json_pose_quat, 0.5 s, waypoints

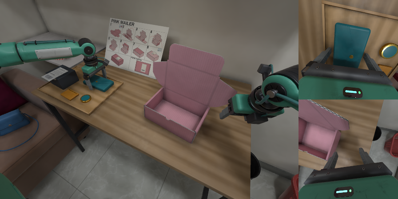R 628 -258 157, 33 17 -93, 45 -89 -1, 71. L 624 430 26, 1 -1 -100, -100 -6 -1, 108. Base. Camera 228 -169 523, 61 38 -70, 53 -85 0
{"right": {"position": [0.628, -0.258, 0.157], "rotation": [0.046, -0.955, -0.226, -0.185], "gripper": 0.071}, "left": {"position": [0.624, 0.430, 0.026], "rotation": [0.000, 0.728, -0.685, 0.004], "gripper": 0.108}, "base": [0.000, 0.000, 0.000]}

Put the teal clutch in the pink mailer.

{"left": {"gripper": 0.095}}
